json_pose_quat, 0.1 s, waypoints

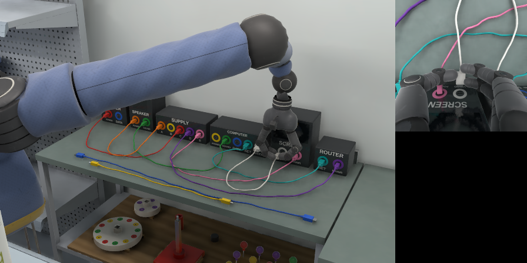R 864 -424 47, -6 2 -100, -18 98 3, 8, tips 0 -18 159, 15 7 162, -15 17 160. Base. Camera -396 -1181 824, 68 60 -42, 65 -76 -2
{"arm": {"position": [0.864, -0.424, 0.047], "rotation": [0.027, 0.092, -0.995, -0.012], "gripper": 0.008, "thumb": [0.000, -0.018, 0.159], "index": [0.015, 0.007, 0.162], "middle": [-0.015, 0.017, 0.160]}, "base": [0.000, 0.000, 0.000]}

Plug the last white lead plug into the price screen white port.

{"arm": {"position": [0.880, -0.420, 0.047], "rotation": [0.023, 0.090, -0.996, -0.012], "gripper": 0.000, "thumb": [0.000, 0.007, 0.142], "index": [0.015, -0.015, 0.146], "middle": [-0.015, -0.003, 0.148]}, "base": [0.000, 0.000, 0.001]}
